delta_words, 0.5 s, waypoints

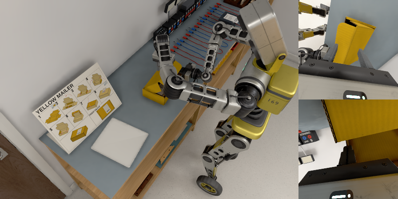R 157 1075 1047, -86 13 49, -50 0 -87, 2. L 84 967 923, 10 100 1, -89 8 45, 62. Base. Camera 1184, 0 80 60, 100 0 0

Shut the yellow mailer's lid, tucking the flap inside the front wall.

R down 1 away 1 tipaway 0 close 2 L right 20 down 28 away 27 tipnear 4 cw 4 tipright 1 B500500500
